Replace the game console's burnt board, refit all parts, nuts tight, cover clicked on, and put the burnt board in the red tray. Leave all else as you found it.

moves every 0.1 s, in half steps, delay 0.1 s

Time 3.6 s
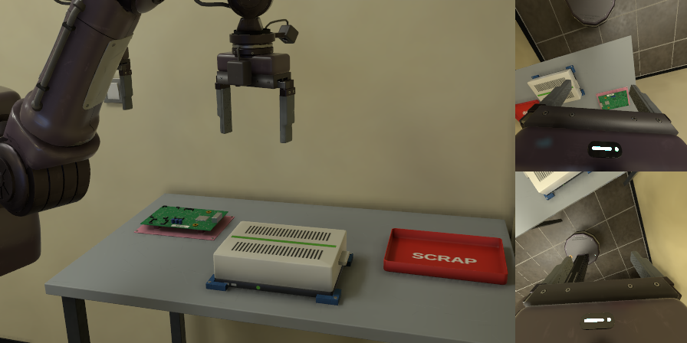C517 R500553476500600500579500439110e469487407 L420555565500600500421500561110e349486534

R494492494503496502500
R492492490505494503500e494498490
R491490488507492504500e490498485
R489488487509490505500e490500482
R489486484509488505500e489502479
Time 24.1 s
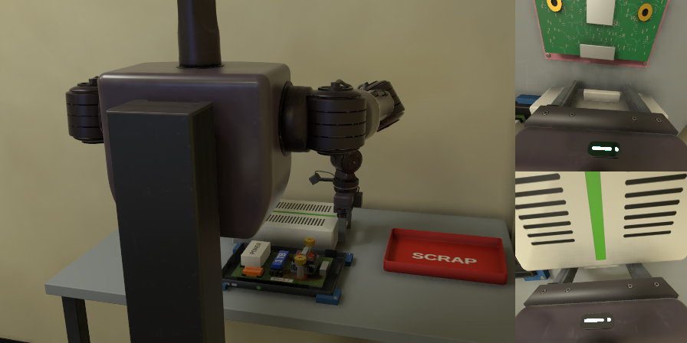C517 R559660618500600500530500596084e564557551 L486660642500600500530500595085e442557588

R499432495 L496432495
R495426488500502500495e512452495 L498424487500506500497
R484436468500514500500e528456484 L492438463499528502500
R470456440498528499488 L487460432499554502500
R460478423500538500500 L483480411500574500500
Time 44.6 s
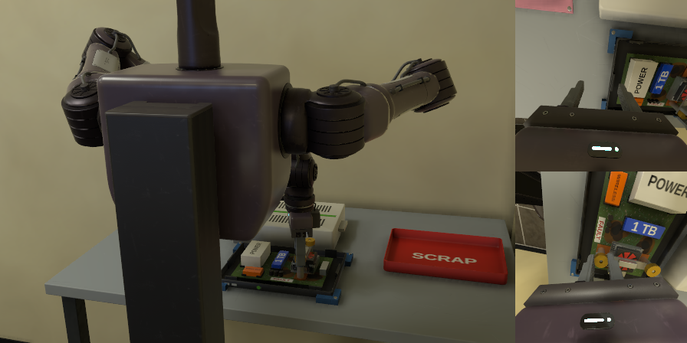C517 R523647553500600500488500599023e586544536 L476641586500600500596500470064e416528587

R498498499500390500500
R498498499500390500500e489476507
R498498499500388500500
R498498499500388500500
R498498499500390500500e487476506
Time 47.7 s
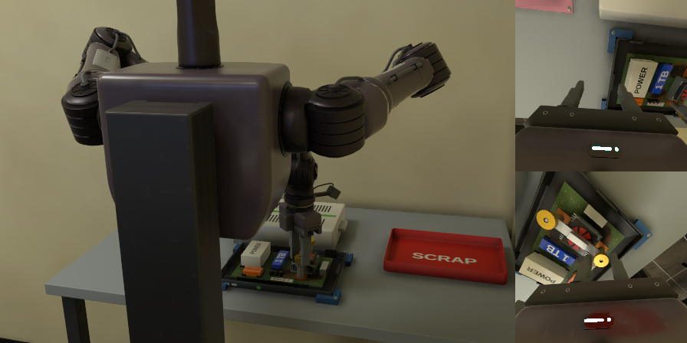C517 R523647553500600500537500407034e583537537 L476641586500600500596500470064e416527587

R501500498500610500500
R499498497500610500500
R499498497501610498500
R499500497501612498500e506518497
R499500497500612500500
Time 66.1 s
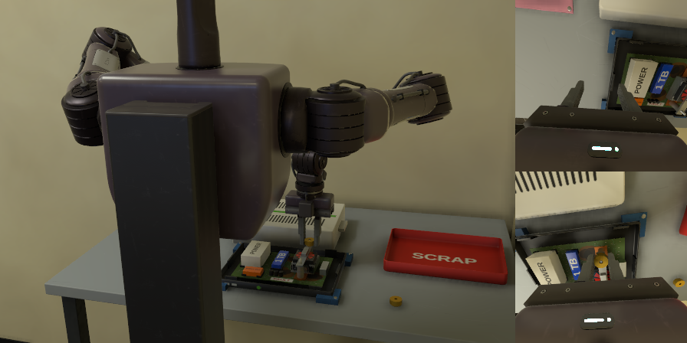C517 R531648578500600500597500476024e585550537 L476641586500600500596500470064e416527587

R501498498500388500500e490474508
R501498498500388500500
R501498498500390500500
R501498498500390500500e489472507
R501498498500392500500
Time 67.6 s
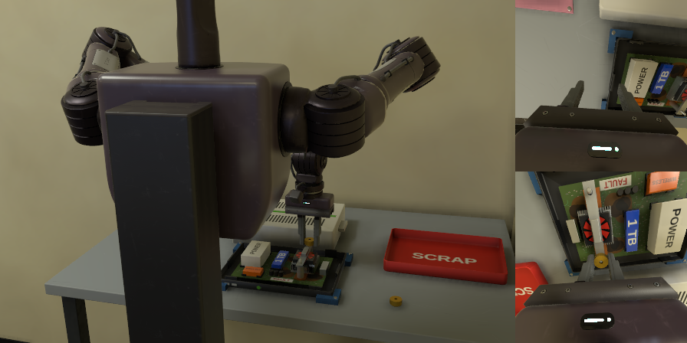C517 R531648578500600500403500526024e578534541 L476641586500600500596500470064e416527587

R500498500500390500500e499502502
R500498500500390500500e499504502
R500498500500390500500e499506502
R500498500500390500500
R500498500500390500500e499502502
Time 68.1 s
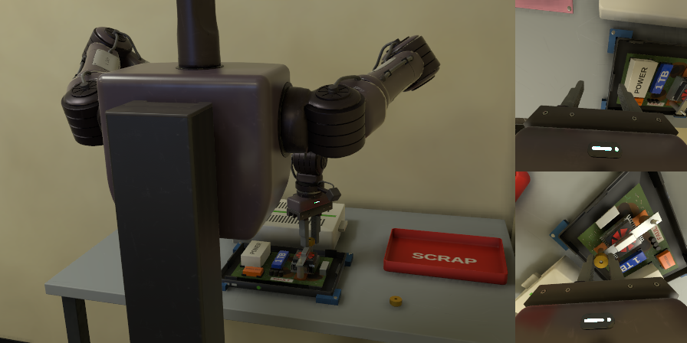C517 R531648578500600500429500430024e578534540 L476641586500600500595500470064e416527587

R500498500500390500500
R499498497500390500500e499502502
R499498497500390500500
R499498497500390500500
R499498497500398500500
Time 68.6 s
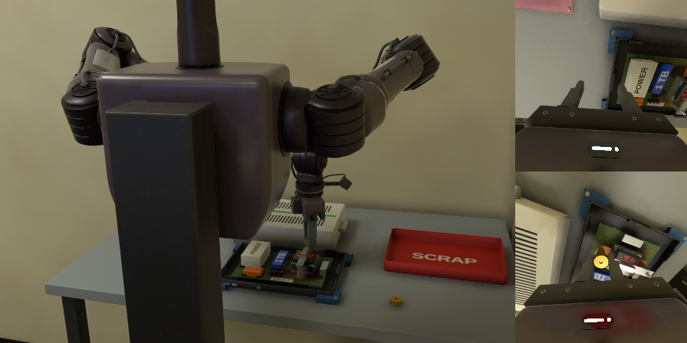C517 R531648578500600500525500403024e578533541 L476641586500600500596500470064e416527587

R499498497500436500500
R499498497500476500500
hold
hold
R499498497500502500510
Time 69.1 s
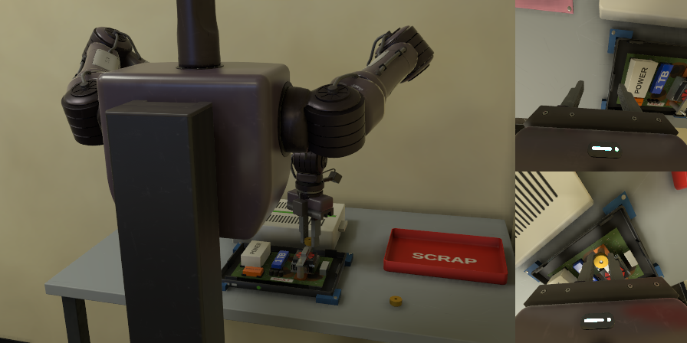C517 R531648578500600500568500427024e575529542 L476641586500600500595500470064e416527587

hold
hold
hold
hold
hold
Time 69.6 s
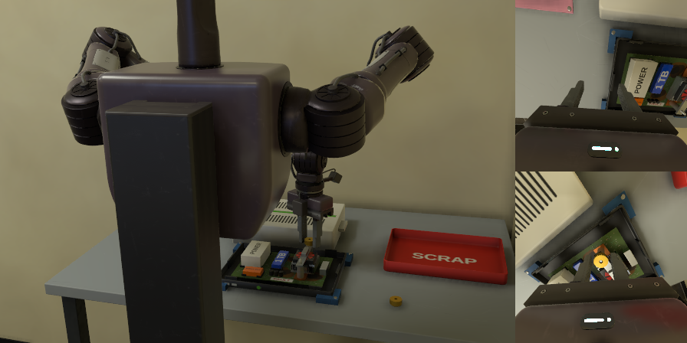C517 R531648578500600500567500426034e575529542 L476641586500600500595500470064e416527587

R501498498500508500500
R501500498500546500500
R498500499500588500500
R499498497500606500500
R501498498500610500500
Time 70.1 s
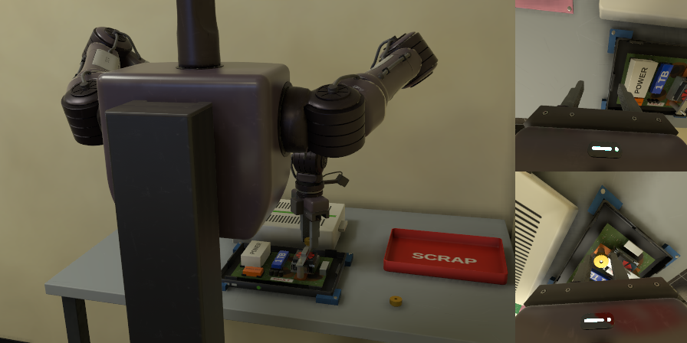C517 R531648578500600500529500404034e577532541 L476641586500600500596500470064e416527587

R499500497500610500500
R499500497500610500500e508526498
R499498497500610500500
R500498500501610498500
R501500498500612500500
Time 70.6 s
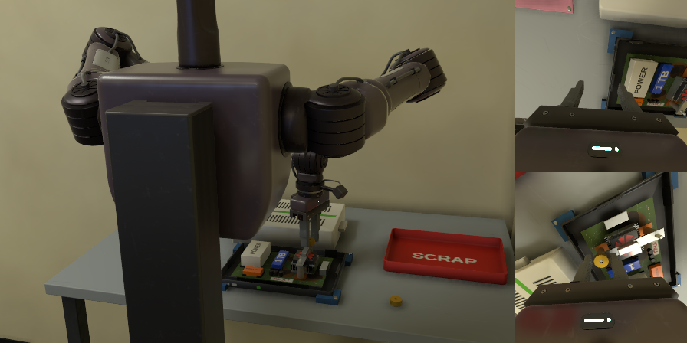C517 R531648578500600500432500427034e582539539 L476641586500600500596500470064e416527587

R499498497500612500500
R499498497500610500500e500522500
R499500497500610500500
R499500497500610500500
R499498497500610500500
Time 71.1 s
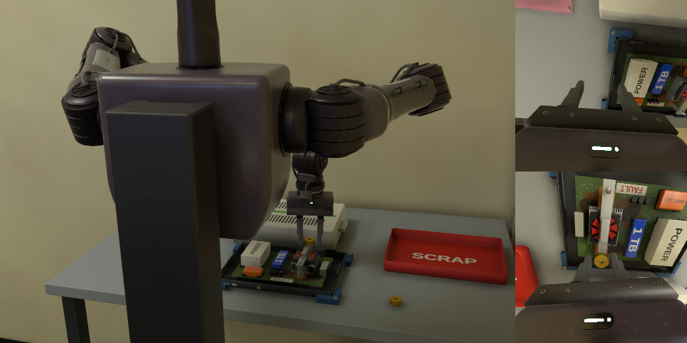C517 R532648578500600500403500523034e584546537 L476641586500600500596500470064e416527587

R498498499500610500500
R498498499498610499500e501520498
R501498498498610499500e495512504
R498500499500610500500e494500506
R498500496500610500500
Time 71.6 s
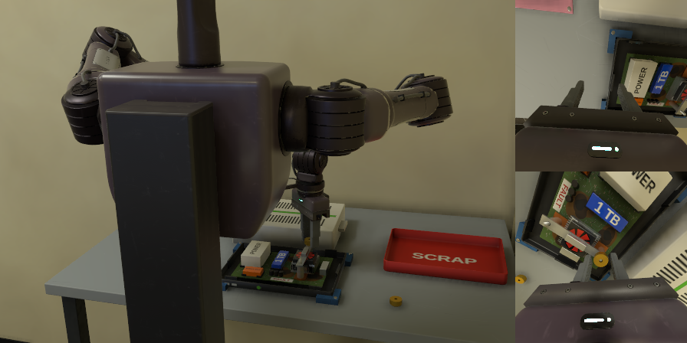C517 R532648578500600500470500596034e585552536 L476641586500600500596500470064e416527587

R499498497501610498500e499496502
R502500497500610500500e494496506
R498498499500612500500e495502504
R498498499500612500500e494498506
R499500497500610500500
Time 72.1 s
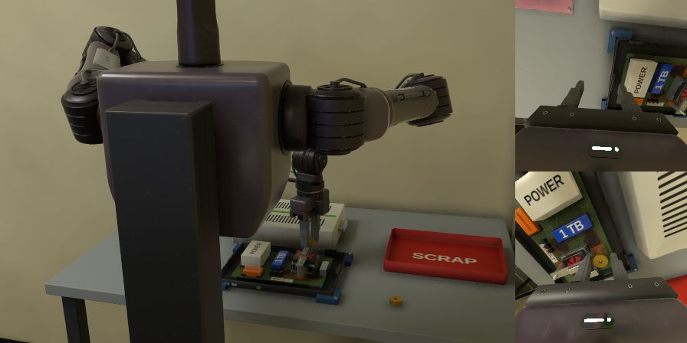C517 R531648578500600500568500573034e585552536 L476641586500600500596500470064e416527587

R499498497500610500500e499498502
R499498497500610500500e499494502
R498498499500610500500
R499498497500604500500
R501498498500564500500
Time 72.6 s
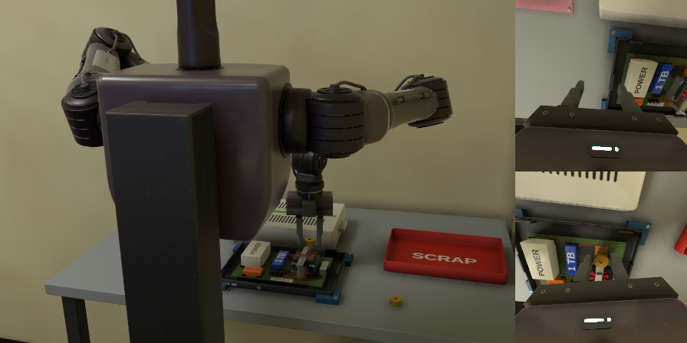C517 R531648578500600500599500489034e586552536 L476641586500600500596500470064e416527587

R501498498500522500500
R499500497
R498500496500500500485
hold
hold
hold
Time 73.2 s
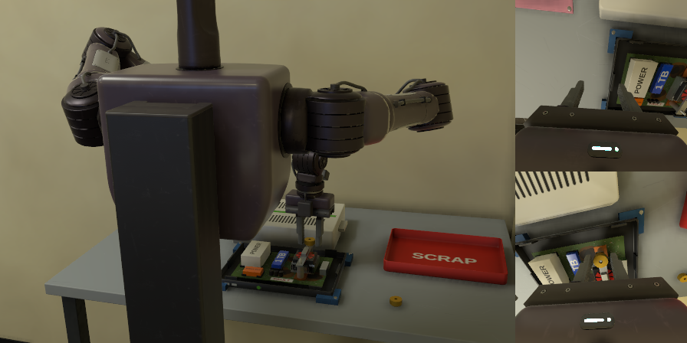C517 R531648578500600500592500460034e586555535 L476641586500600500596500470064e416527587

R500498500
R501498498e494494506
R501498498500492500500
R501498498500454500496
R501498498500412500500
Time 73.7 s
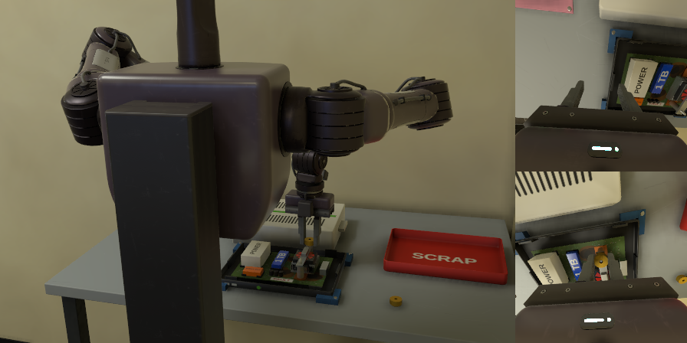C517 R531648578500600500594500467023e586554536 L476641586500600500596500470064e416527587

R501498498500392500500e494480506
R501498498500390500500
R501498498500390500500e489472510
R501498498500390500500
R501498498502390501500
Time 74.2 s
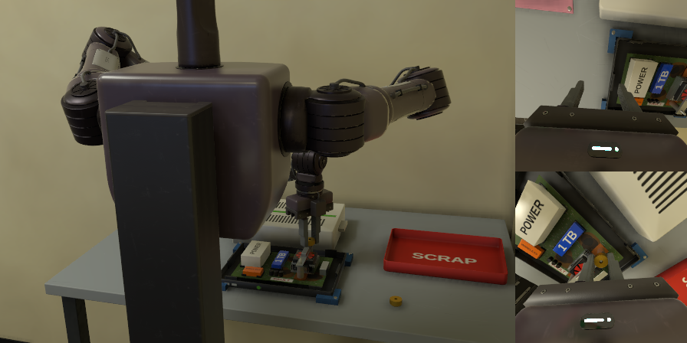C517 R531648578500600500578500562023e584548537 L476641586500600500596500470064e416527587

R501498498502390501500
R501498498500388500500e488474509
R501498498500388500500
R501498498500390500500
R501498498500390500500e486472508
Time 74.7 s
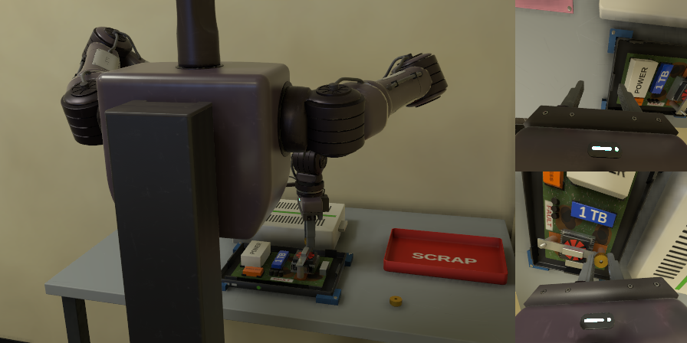C517 R531648578500600500485500599023e582542539 L476641586500600500595500470064e416527587

R501498498500390500500
R501498498500390500500
R501498498500390500500e482472508
R501498498500388500500e487482506
R501498498500388500500
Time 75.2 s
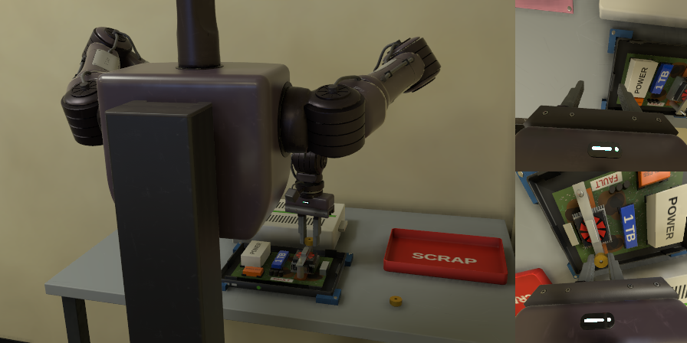C517 R531648578500600500407500537023e579534540 L476641586500600500595500470064e416527587

R501498498500390500500e499502502
R501498498500390500500
R501498498500390500500e499506502
R501498498500390500500
R501498498500390500500e499504502
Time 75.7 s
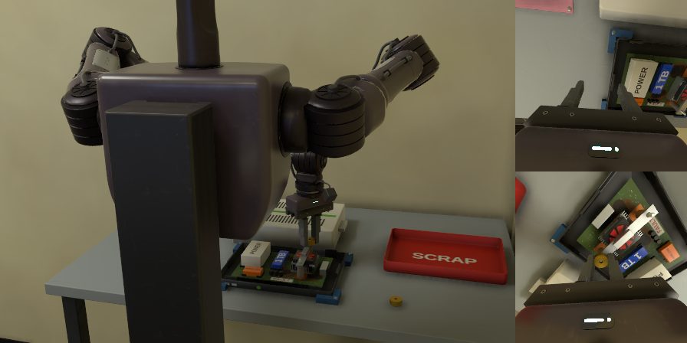C517 R531647578500600500421500438023e578533541 L476641586500600500596500470064e416527587

R501498498500388500500e499504502
R501498498500388500500e502506501
R501498498500390500500
R501498498500390500500e496500502
R501498498500390500500
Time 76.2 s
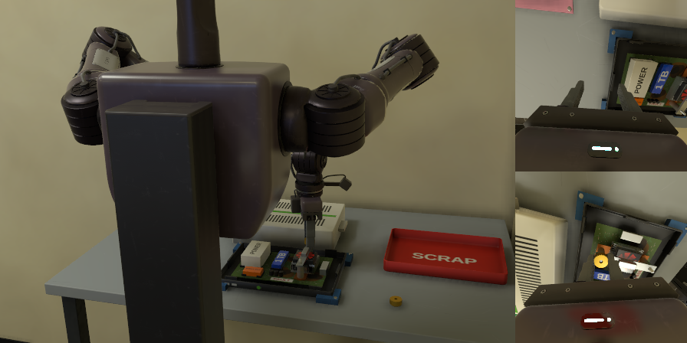C517 R531647578500600500514500401023e578533541 L476641586500600500596500470064e416527587

R501498498500396500500
R501498498500434500500
hold
hold
R501498498500500500500
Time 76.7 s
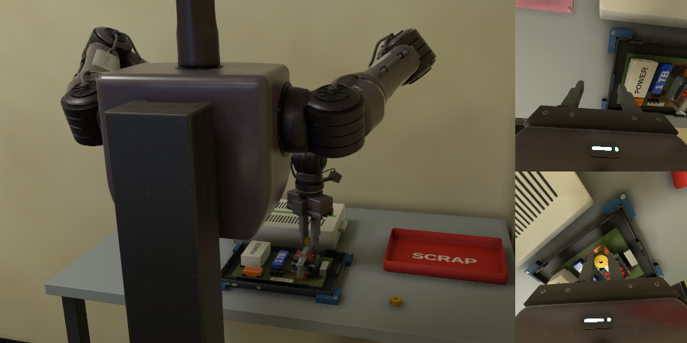C517 R531647578500600500568500426023e576530541 L476641586500600500596500470064e416527587

hold
R501498498500500500511
hold
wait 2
R499500497500508500500
R499500497500548500500
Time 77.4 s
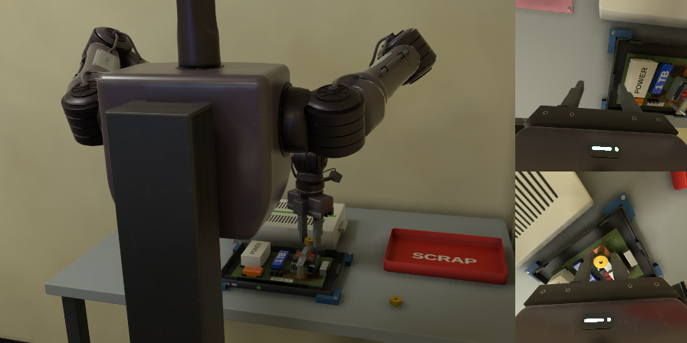C517 R532647578500600500568500427034e576530541 L476641586500600500596500470064e416527587

R499498497500588500500
R499498497500606500500
R499500497500610500500
R499500497500610500500
R499498497500610500500
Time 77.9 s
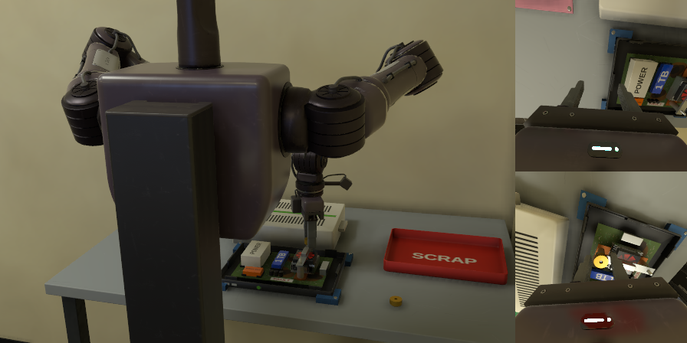C517 R532647578500600500498500400034e580537540 L476641586500600500595500470064e416527587

R498498499500610500500e505524499
R498498499500610500500
R499498497500610500500
R501500498500610500500
R499500497500610500500
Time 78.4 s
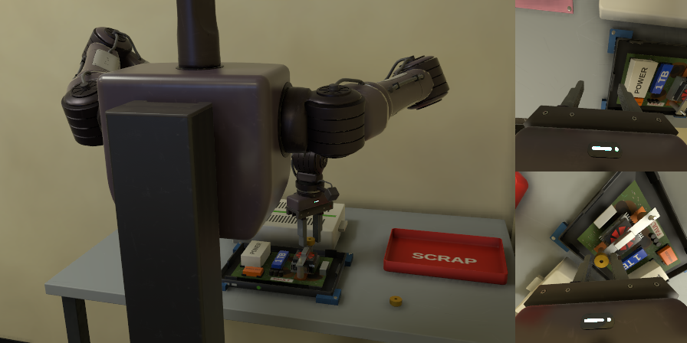C517 R531647578500600500413500451034e583544538 L476641586500600500596500470064e416527587

R499498497500610500500e503520499 Le502500501
R499498497500610500500
R498498499501610498500
R499500497498612499500
R501500498500612500500e500512500
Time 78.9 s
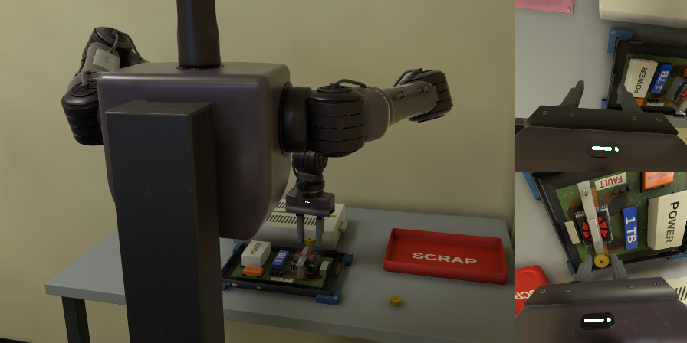C517 R531647578500600500414500551034e585550536 L476641586500600500596500470064e416527587

R501500498500610500500e499496502
R498498499500608500500
R497498498500610500500e494500506
R499498497500612500500e494496506
R500498500500610500500e495504504
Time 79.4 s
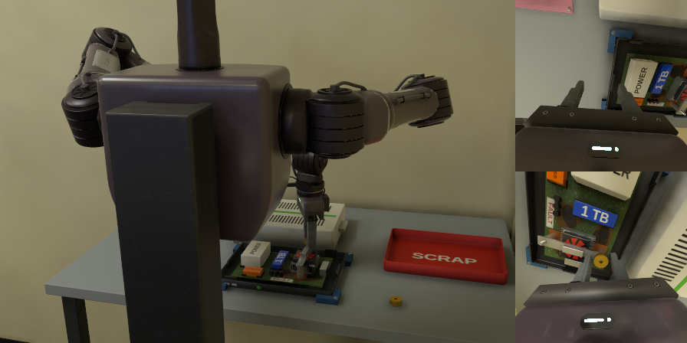C517 R531648578500600500502500600034e586552536 L476641586500600500596500470064e416527587

R499500497500610500500e494502506
R499498497500610500500
R499498497500610500500e499498502
R499498497500612500500e494496506
R499498497500610500500
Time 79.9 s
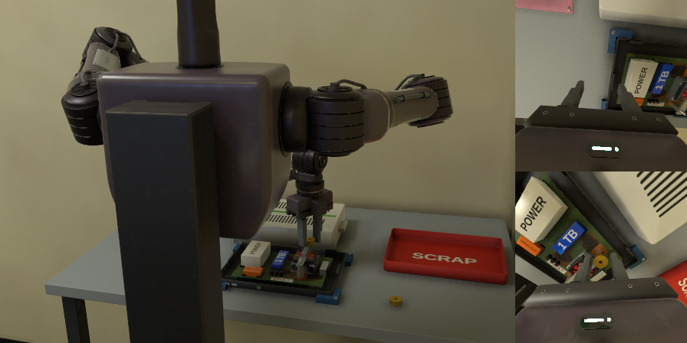C517 R532647578500600500587500549034e586552536 L476641586500600500595500470064e416527587

R499500497500610500500e501516498
R499500497500602500500
R498496499500564500500
hold
R499500497500504500500
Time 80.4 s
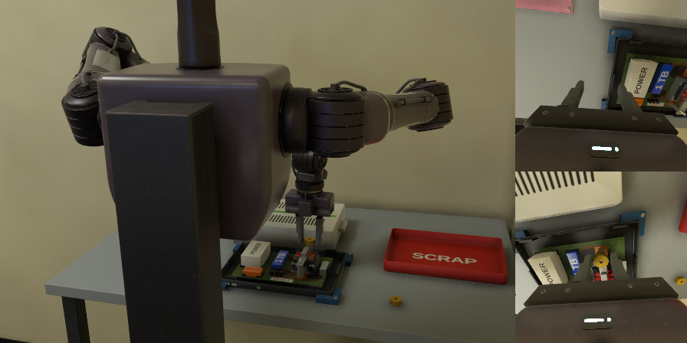C517 R531647578500600500593500462034e586555535 L476641586500600500596500470064e416527587

R499500497500500500485
hold
hold
hold
R501498498
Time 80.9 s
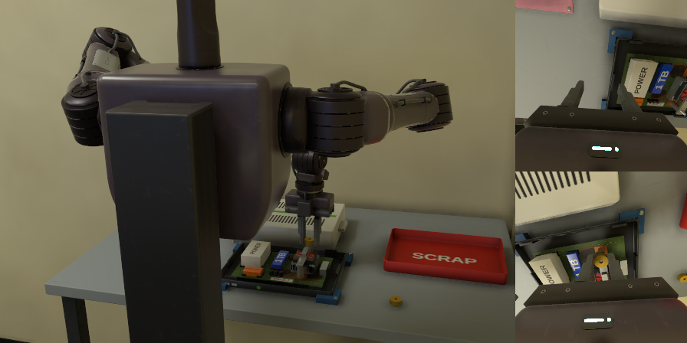C517 R531647578500600500592500461025e586555535 L476641586500600500596500470064e416527587

hold
R501498498500492500494
R501498498500454500500
R501498498500412500500
R501498498500392500500e492476509
R501498498500390500500
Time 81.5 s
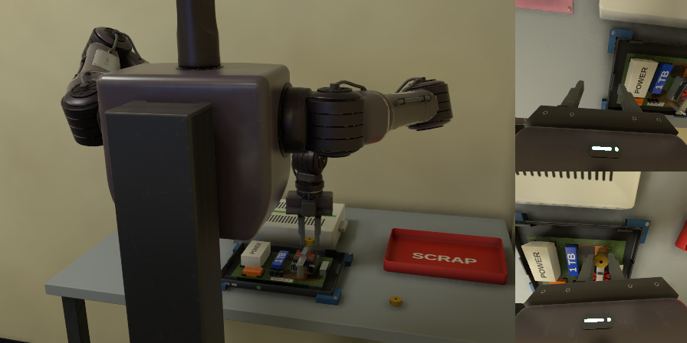C517 R531647578500600500600500494025e586554536 L476641586500600500596500470064e416527587

R501498498500390500500
R501498498500390500500e493476508
R501498498500390500500
R501498498500390500500
R501498498500390500500e491476507
